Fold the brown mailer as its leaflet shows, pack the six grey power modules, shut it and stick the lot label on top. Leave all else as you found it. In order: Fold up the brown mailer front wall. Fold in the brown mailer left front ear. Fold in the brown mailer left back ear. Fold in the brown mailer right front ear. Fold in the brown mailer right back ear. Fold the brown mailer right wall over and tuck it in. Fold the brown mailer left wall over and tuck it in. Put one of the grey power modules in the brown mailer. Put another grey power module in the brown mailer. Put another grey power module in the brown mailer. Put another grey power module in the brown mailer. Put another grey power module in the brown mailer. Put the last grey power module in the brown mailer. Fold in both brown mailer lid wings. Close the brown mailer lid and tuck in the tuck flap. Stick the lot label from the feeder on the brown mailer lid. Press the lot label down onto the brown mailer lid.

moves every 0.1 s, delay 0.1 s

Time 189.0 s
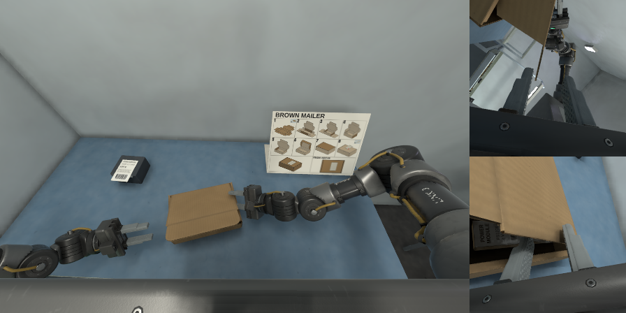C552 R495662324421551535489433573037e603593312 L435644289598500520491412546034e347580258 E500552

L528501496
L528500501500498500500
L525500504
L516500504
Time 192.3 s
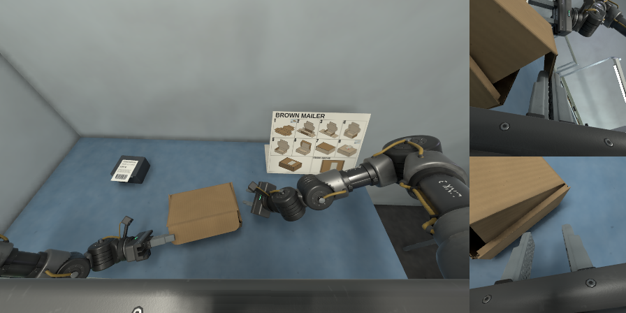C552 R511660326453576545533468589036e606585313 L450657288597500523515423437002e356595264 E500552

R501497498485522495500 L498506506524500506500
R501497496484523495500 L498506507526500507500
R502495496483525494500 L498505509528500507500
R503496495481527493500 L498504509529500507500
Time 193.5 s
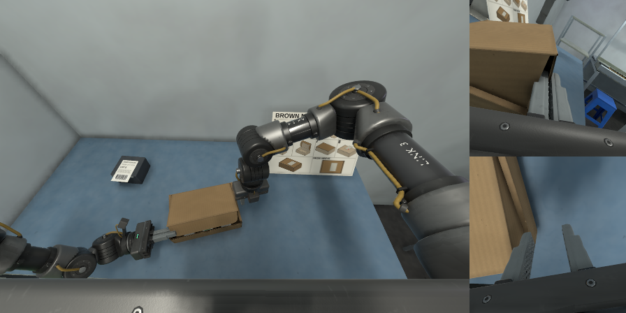C552 R512656318500600500597500525036e566561330 L449661293597500524523473406002e359598267 E500552

hold
hold
R495506499500500500493
R489513498
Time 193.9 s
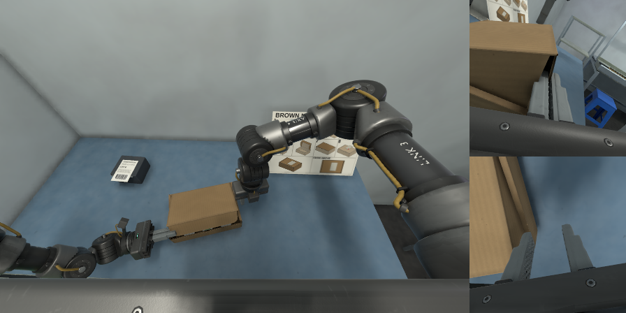C552 R512656318500600501597500524036e566561330 L449661293597500524523473406002e359598267 E500552

R486517497500501500500
R486517498500501500493
R487518498
R488520498500500500493
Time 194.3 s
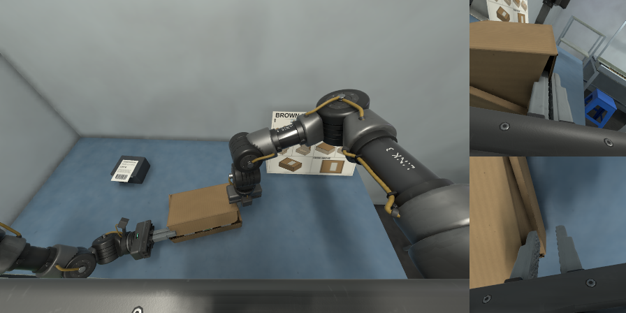C552 R507662318501600500597499523021e560566329 L449661293597500524523473406002e359598267 E500552

R490518497 L502498501501500500500
R495515498500500501495
R496514498
R499513499500500500497 L503499501
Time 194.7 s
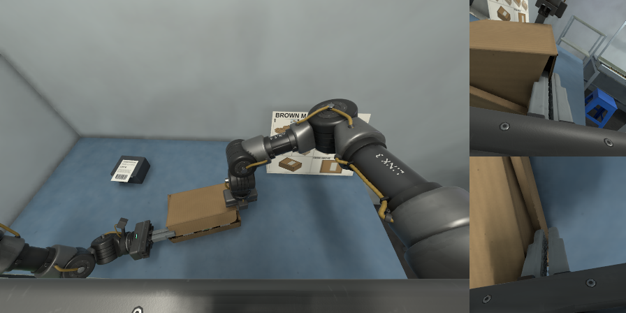C552 R504669317500600500597500523005e557572328 L448661293597500524523473406002e359598267 E500552

R500510499 L502500504502500500500
L501501507502501500500
R503509500 L500501510502501501500
L500501512503500501500
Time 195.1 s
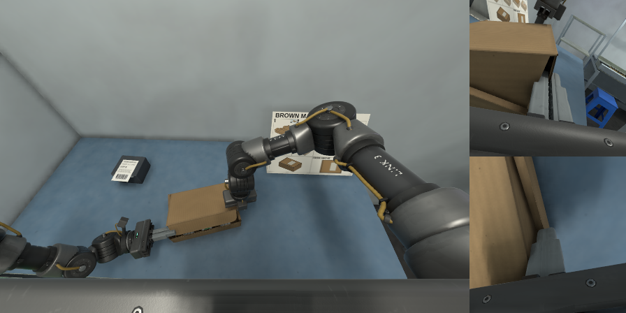C552 R504669318499600501597501523000e557573328 L448661295597500523522475406002e359598269 E500552

L500505509505500501500
L501509505506499501500
L502511502503499501500
L503510500500499500500
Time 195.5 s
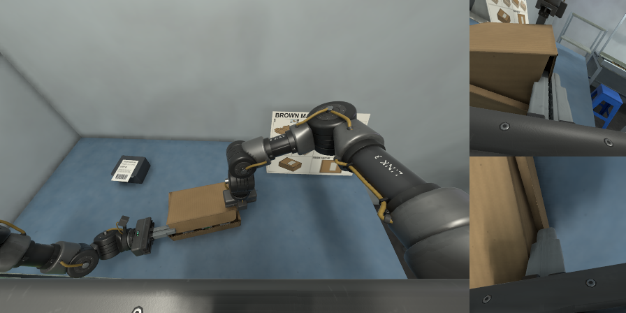C552 R504669318499600500597501523000e557573328 L447664296598500522522481404002e360600269 E500552

hold
L502503502499499500500
hold
hold
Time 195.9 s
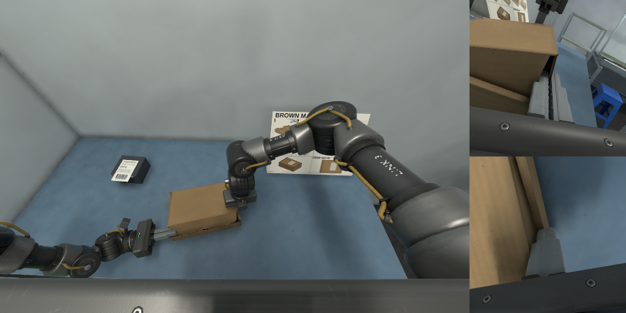C552 R504669318499600501597501523000e557573328 L448665295598500522522480405002e361601269 E500552

L502501501500499500514
L503501500500499500508
hold
L499501502
L491501500
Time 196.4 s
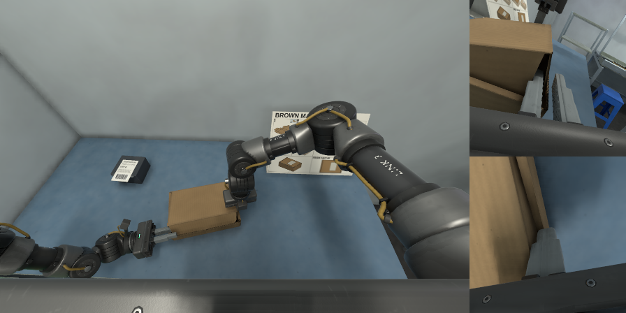C552 R503669318499600500597501523000e557573328 L448665295597500523522480405010e361602268 E500552

L482500497
L477500495
L475499495499500501500
L472494497495498502500
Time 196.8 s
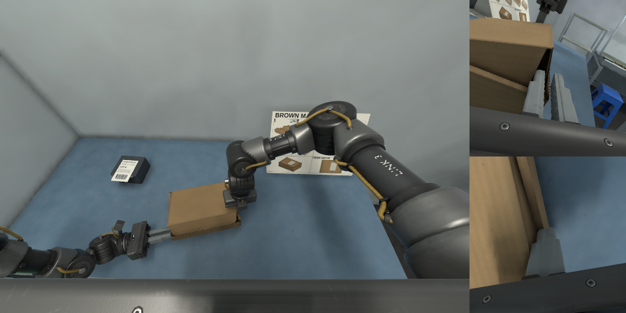C552 R504669318499600500597501523000e557573328 L441665293597500523523480405010e358600265 E500552

L469488500488494505500
L478484504476488509500
L490483507466483513500e470445479
L498483507460480516500
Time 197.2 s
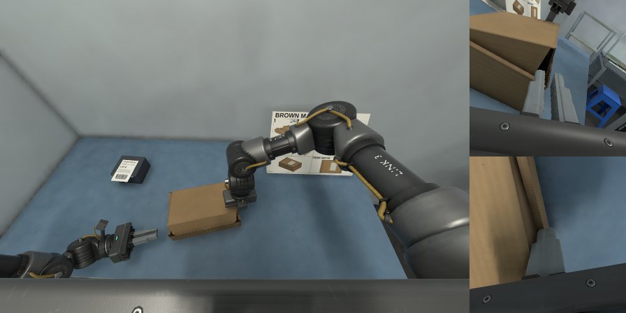C552 R504669318499600500597501523000e557573328 L432660293593515532536461415010e348583259 E500552

L500483505459480517500
L500483505459480517500
L499484504459480516500
L500485503461481516500
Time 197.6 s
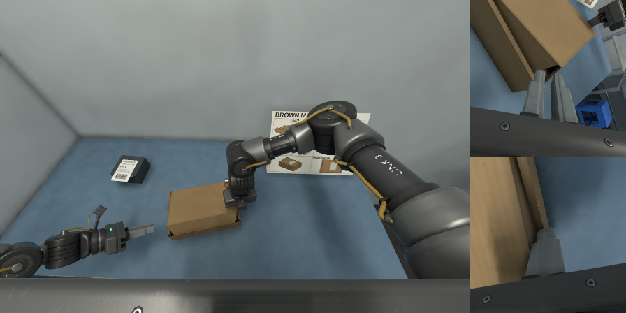C552 R503669318499600500597501523000e557572328 L431653295575555537566436460010e342565251 E500552

L502485503463482515500
L512488508468485514500
L525492515472487512500e523503576
L540498521481491509500e534507589
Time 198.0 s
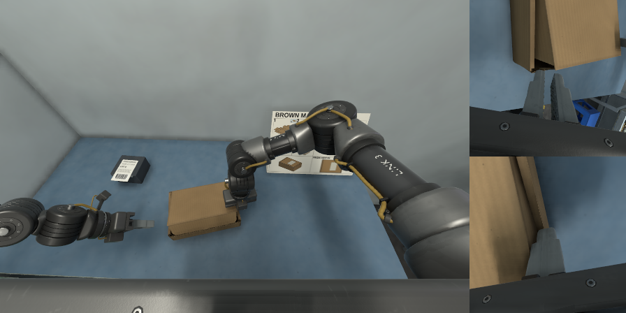C552 R504669318499600501597501523000e557572328 L434647296555582519582443508010e345563266 E500552

L548503525e542508583
L553507525e545512571
L552507524499500500500e545514559
L539505518e535511540
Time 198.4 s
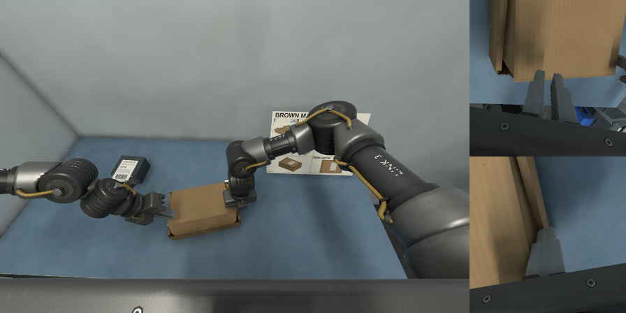C552 R503669318499600500597501523000e557572328 L453648305549587512584450520010e362568295 E500552

L519503509
hold
hold
L499500500
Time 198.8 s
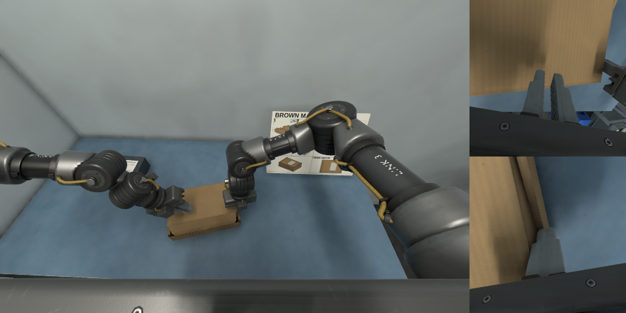C552 R503669318499600500597501523000e557573328 L460649309549587511584450520010e367569300 E500552

L500504502500501500490
L499516504500502500500
L497527505500503500500
L497531504
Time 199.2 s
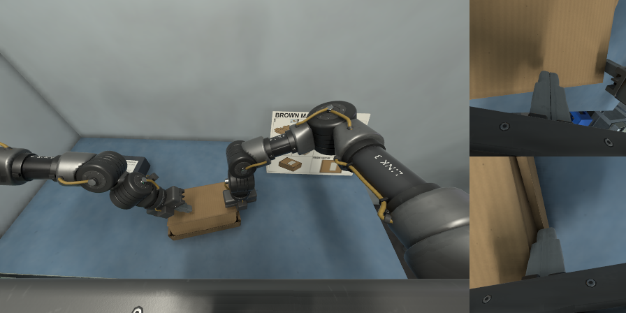C552 R503669318499600500597501523000e557572328 L460651309549587511584450519000e367571300 E500552

L498529503500501500500
L499529503
L499531504
L500524503
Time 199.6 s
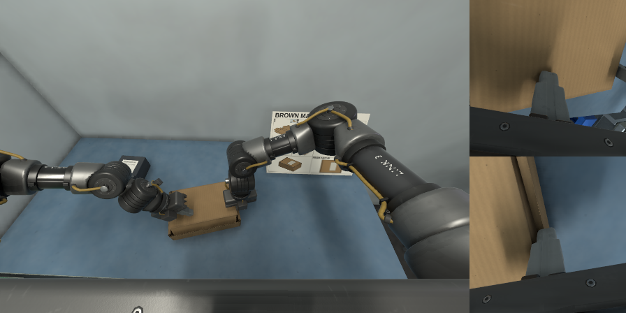C552 R503669318499600501597501523000e557573328 L460664310549586509585450517000e368580297 E500552

L499516502e503507500
L499508502
hold
L499504501
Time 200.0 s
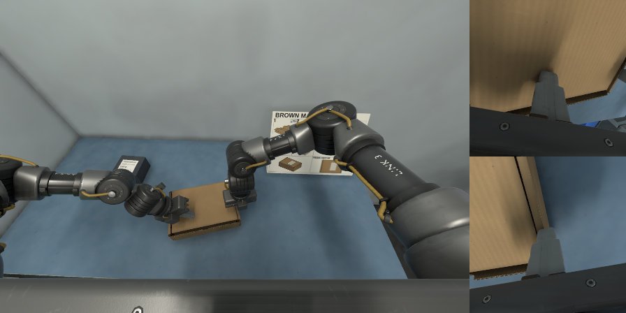C552 R503669318499600501597501523000e557573328 L460669310550586510584449517000e368582297 E500552

hold
hold
R503495500500501499500 L495487500500500501524
R505481500500502499500 L490469499
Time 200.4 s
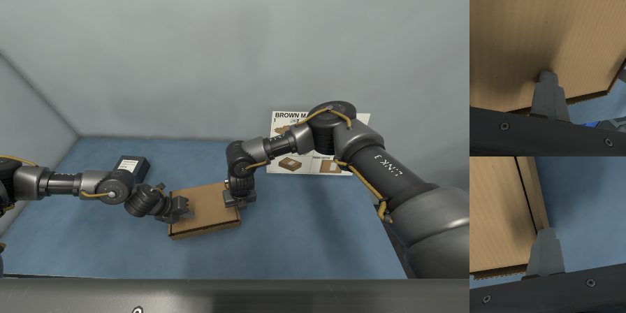C552 R503669318499600501597501523000e557572328 L460669310550586510585449517000e368581297 E500552

R506465501500503499500e506471506 L486455496499500505500
R508455501e506456507 L482453491498500510500
R513450503500502500500e510448506 L473457489497499514500
R519452508e519452503 L463466492498497514500e495455505
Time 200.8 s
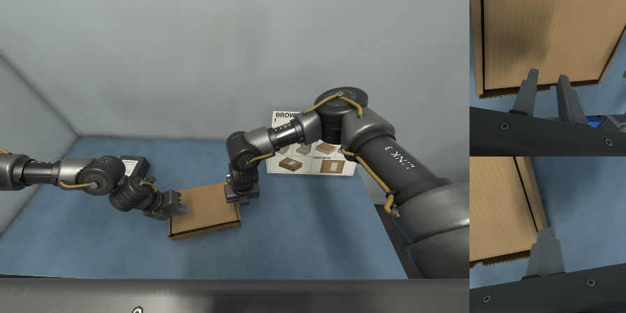C552 R506655318500600501598500520000e560557330 L453652307542590509589457518024e366565299 E500552

R530470520500505500500e533470501 L456488504501493502500e469478465
R540491532501508500500 L452510516505490488500e448503425
R546505539501510500500 L446523523508489480500
R547508541502510500500 L442524527511488477500
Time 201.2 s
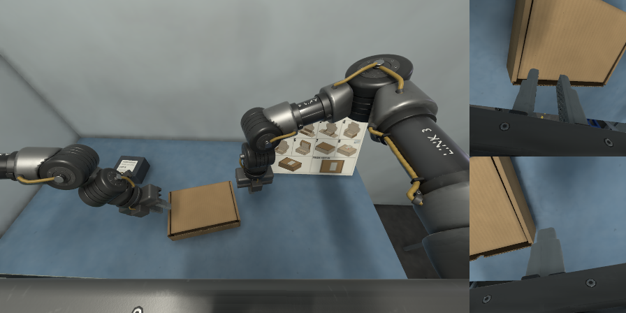C552 R516645324499600502599500514000e570549330 L438648309540591513587458525024e354560286 E500552

R549510542502511501500 L441521528512488477500
R548511540502510501500 L441517528512488478500
R534508527501507501500 L441515528512488478500
R514504512501503500500 L439515528511488478500
